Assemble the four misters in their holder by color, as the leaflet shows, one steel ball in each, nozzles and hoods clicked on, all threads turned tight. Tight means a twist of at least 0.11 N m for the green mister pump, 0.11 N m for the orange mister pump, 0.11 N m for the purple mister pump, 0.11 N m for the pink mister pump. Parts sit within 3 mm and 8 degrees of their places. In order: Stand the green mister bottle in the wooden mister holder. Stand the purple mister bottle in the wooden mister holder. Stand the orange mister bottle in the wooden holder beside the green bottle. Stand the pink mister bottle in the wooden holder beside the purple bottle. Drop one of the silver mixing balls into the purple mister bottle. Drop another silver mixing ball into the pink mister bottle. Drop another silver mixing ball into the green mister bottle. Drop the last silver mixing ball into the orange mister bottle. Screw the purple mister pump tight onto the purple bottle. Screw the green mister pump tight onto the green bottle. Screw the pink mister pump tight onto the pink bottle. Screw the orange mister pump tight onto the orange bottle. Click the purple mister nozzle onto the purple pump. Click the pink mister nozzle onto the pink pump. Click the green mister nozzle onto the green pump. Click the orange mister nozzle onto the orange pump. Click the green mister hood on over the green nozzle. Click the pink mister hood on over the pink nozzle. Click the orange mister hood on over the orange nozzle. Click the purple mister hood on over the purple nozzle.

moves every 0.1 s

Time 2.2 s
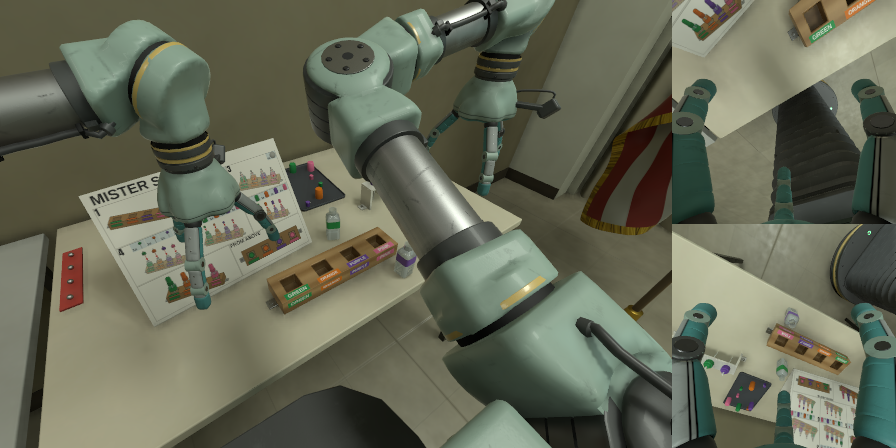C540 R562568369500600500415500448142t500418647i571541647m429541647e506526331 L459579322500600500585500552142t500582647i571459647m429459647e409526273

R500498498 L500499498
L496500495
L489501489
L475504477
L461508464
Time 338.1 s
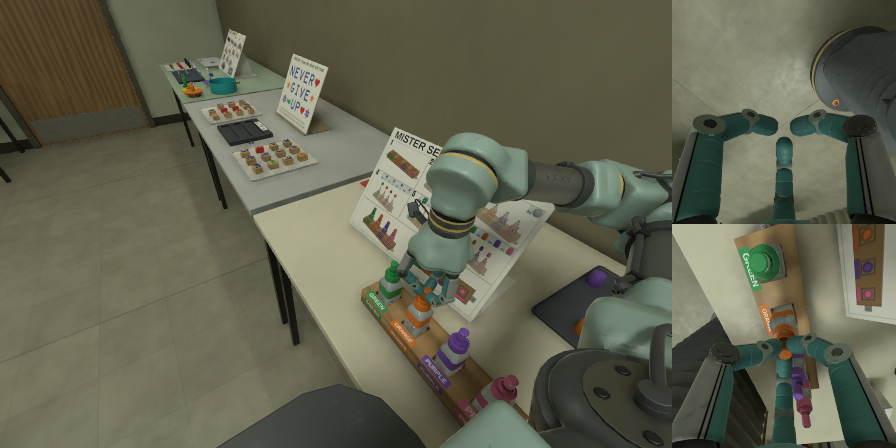C540 R541606326499600500598501478007t500490643i511505645m490506644e611560320 L392592266500600500593500535015t500516632i514492632m486492632e362551205

hold
hold
hold
hold
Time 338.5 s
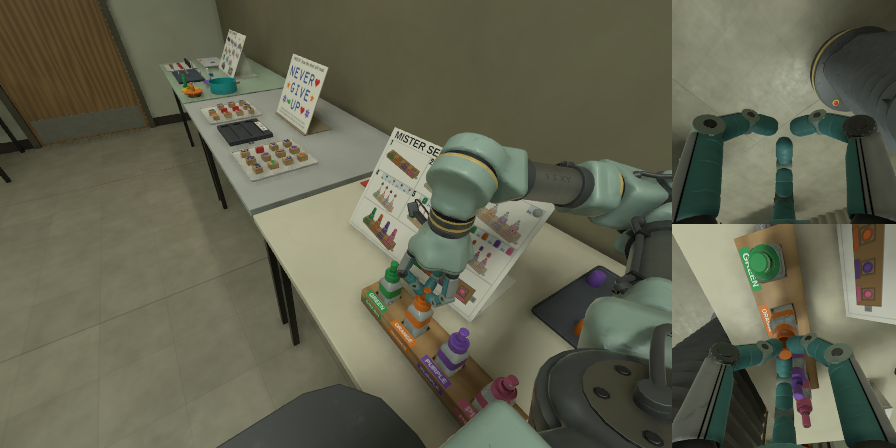C540 R541606326499600500598501478007t500490643i511505645m490506644e611560320 L392592266500600500594500535015t500516632i514492632m486492632e362551205

R500504499
R500509499
R500509499
hold
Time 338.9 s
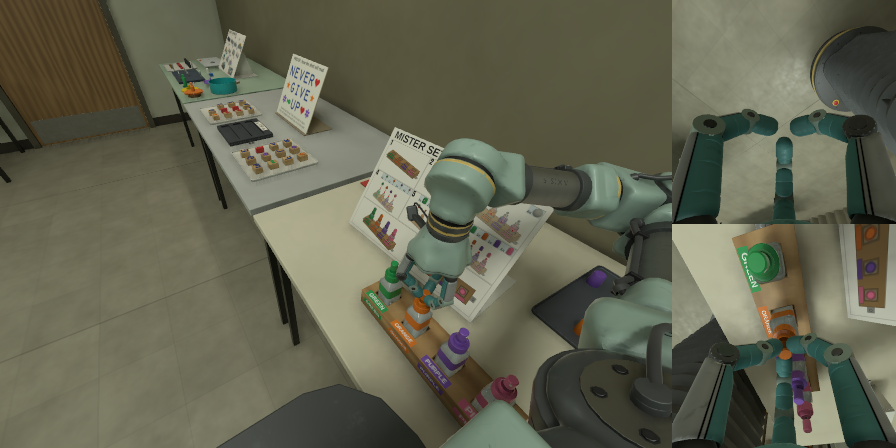C540 R541609326499600500598501478007t500490643i511505645m490506644e611560320 L392592266500600500594500535015t500516632i514492632m486492632e362551205

R500501499
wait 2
Rt500519488i474486480m525485481
Rt500499500i499500500m501500500
Rt500499500i501500500m499500500
R501501499t500498500i502501500m499501500
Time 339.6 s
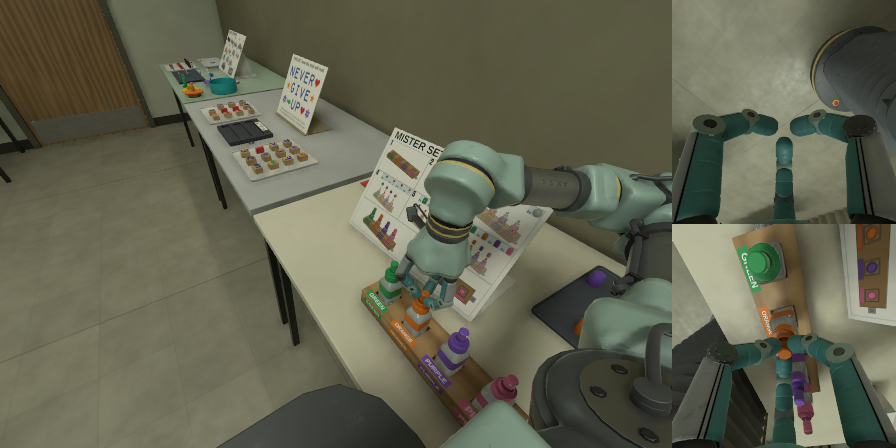C540 R541609326499600500598501478011t500487643i512506645m488507645e611560320 L392593266500600500593500535015t500516632i514492632m486492632e362551206

Rt500498500i502501500m498501500
Rt500491501i508505500m493504500
Rt500484502i512508501m488507501
Rt500488502i509506501
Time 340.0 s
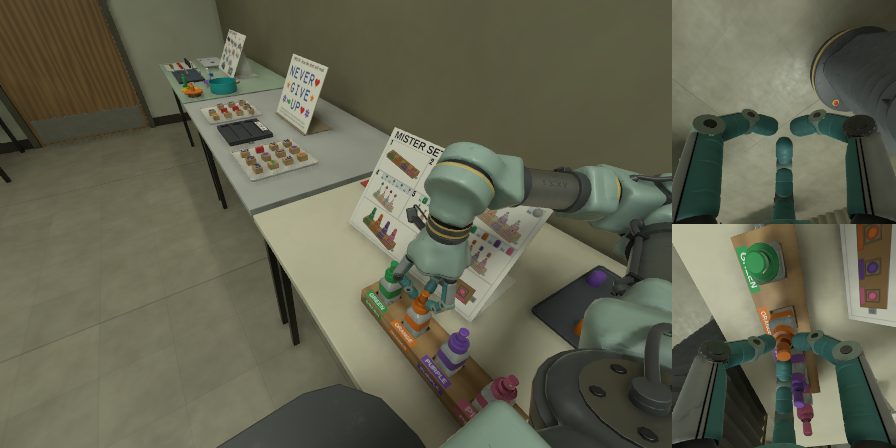C540 R541609326499600500598501478027t500478644i519510645m482511645e611560320 L392593266500600500593500535015t500516632i514492632m486492632e362551205

Rt500494502i505504501m494503502
Rm498501501
R500494499
R500485499
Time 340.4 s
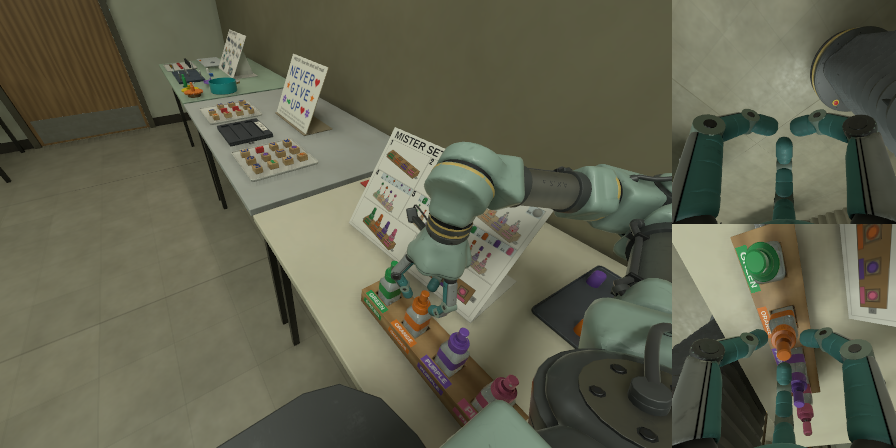C540 R541609326499600500598501478040t500472646i524514646m476514646e611560320 L392592266500600500594500535015t500516632i514492632m486492632e362551205

R502468499500502500500
R505448500500505500500t500499500
R519439501500507500500
R539442501500509500500
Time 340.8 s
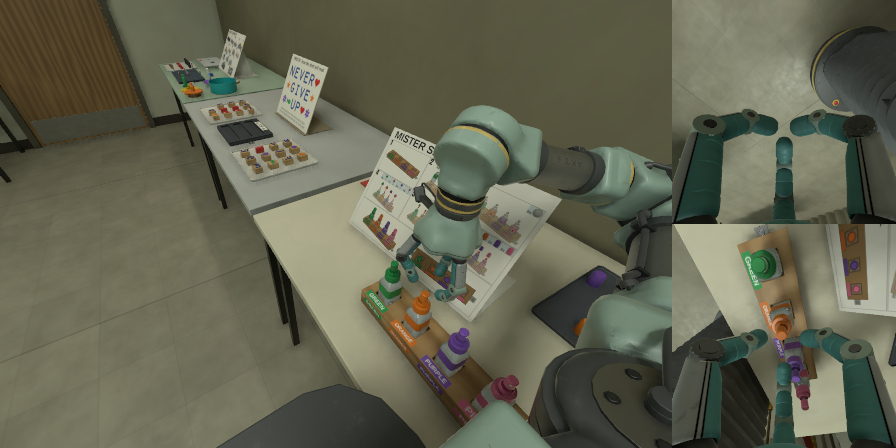C540 R543596326499600500597501474040t500471646i524514646m476514646e611557320 L392593266500600500593500535015t500516632i514492632m486492632e362551205

R560460501500509500500
R574481502500510500500
R582499502500510500500e549493421
R584509504500510499500e542494419
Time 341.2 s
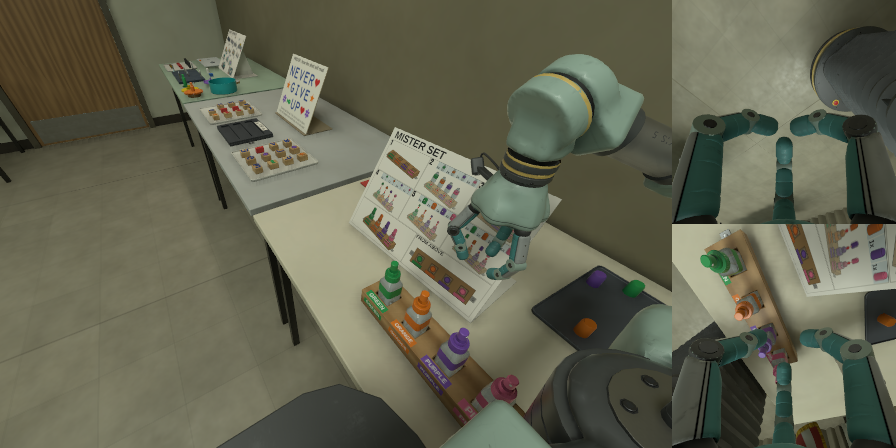C540 R564587327498600500593502464040t500471646i524514646m476514646e625552301 L392592266500600500593500535015t500516632i514492632m486492632e362551205

R585513504500510499500e533496422
R584513504500509499500e525494427
R584513503500509499500e517495437
R585513503501509499500
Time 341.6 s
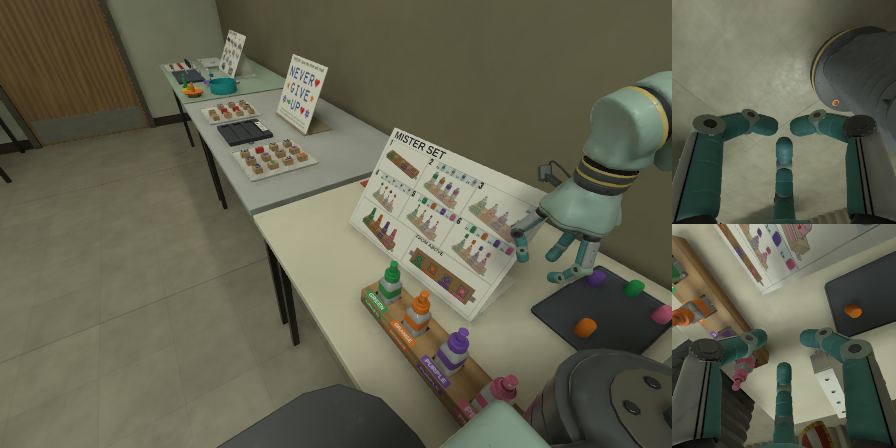C540 R591591329498600500589501454040t500471646i524514646m476514646e635551276 L392593267500600500593500535015t500516632i514492632m486492632e362551206

R585513503501510499500
R585513505501510498500e504495467
R584513507502509497500e502497478
R583513511502508496500e501500489
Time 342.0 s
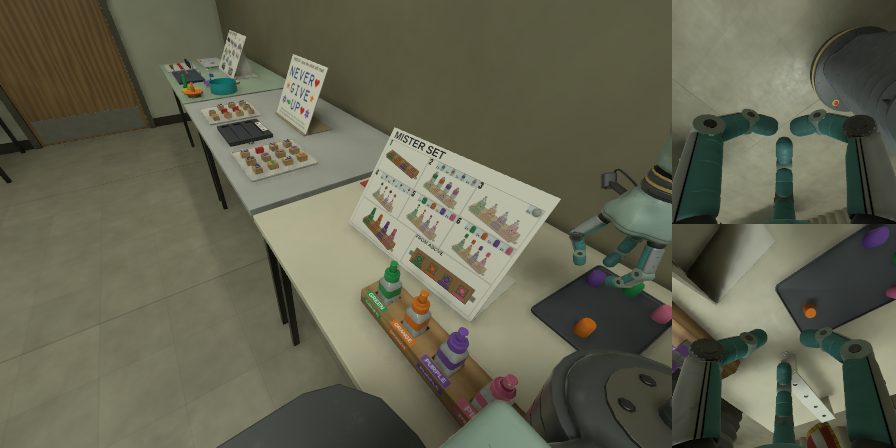C540 R619596331499600501583501445040t500471646i524514646m476514646e636549264 L392592267500600500593500535015t500516632i514492632m486492632e362551206

R582512515503506496500
R580512520503504496500
R578513525503502496500e497500523
R576513531503500496500e495503537
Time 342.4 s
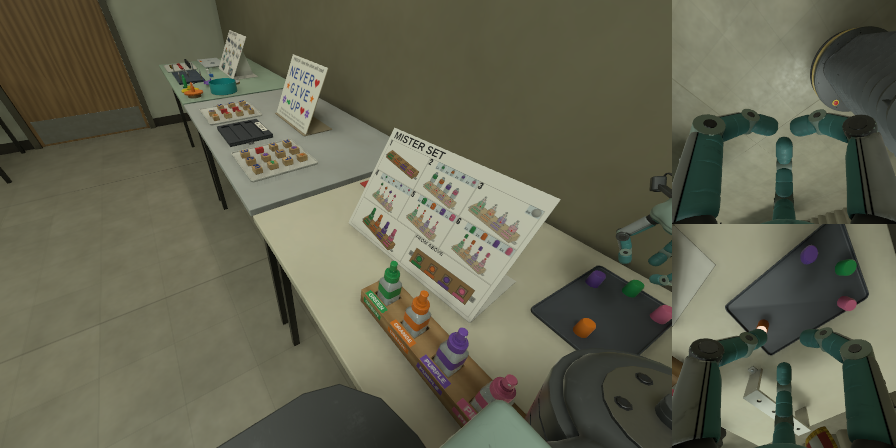C540 R645601337503600503580500440040t500471646i524514646m476514646e636549265 L392593267500600500594500535015t500516632i514492632m486492632e362551206

R571517533e492508547
R563523533e489512555
R554534529
R541548523
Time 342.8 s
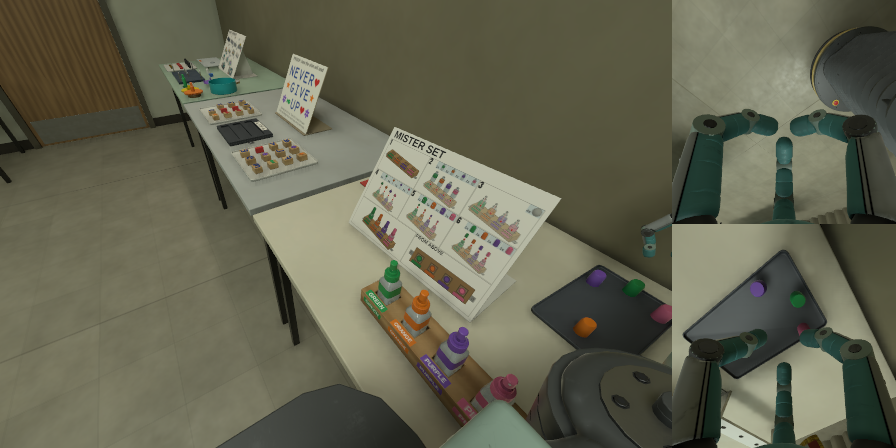C540 R668608347504600505580499440040t500471646i524514646m476514646e633552281 L392592267500600500593500535015t500516632i514492632m486492632e362551206

R528557517
R515552511
R506538506
R501520502
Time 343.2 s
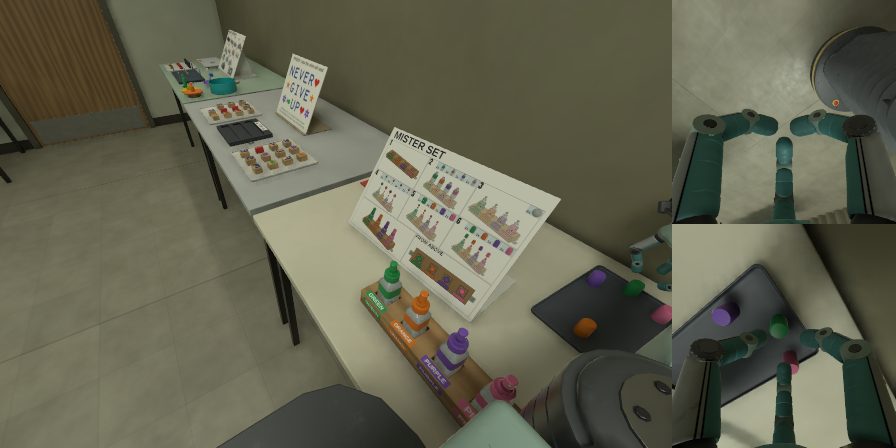C540 R675625351505600505580499440040t500471646i524514646m476514646e629558293 L392593266500600500593500535015t500516632i514492632m486492632e362551205

R499508500
hold
hold
hold
hold
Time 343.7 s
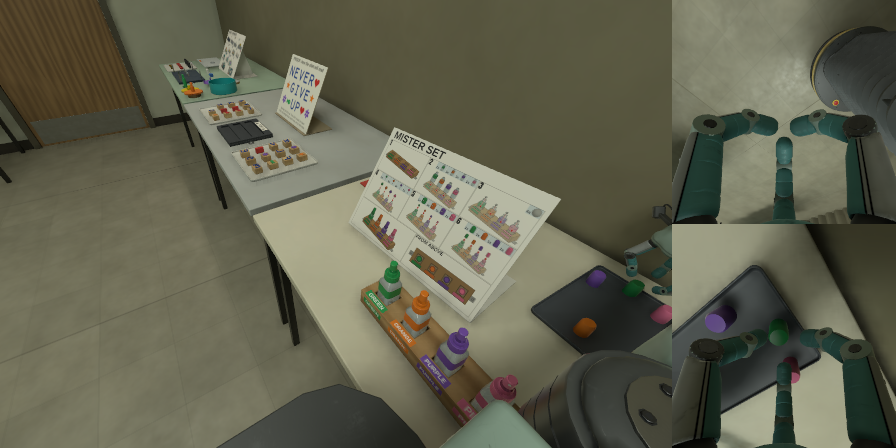C540 R675628351505600505580499440040t500471646i524514646m476514646e629559294 L392593266500600500593500535015t500516632i514492632m486492632e362551205

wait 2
R499498498
hold
R499498498
hold
